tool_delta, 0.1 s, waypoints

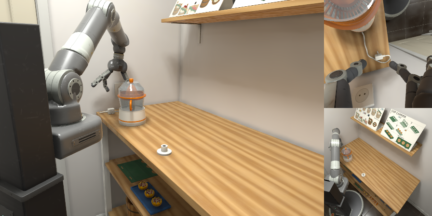R -274 272 1414, -14 99 -8, -95 -15 -27, 62, tips 0 -43 176, 30 124 157, 0 42 178, -30 124 157. Camera 434, 0 26 96, 100 -1 0

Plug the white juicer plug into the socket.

R477508540497501484499t500500500i500500500m500500500r500500500
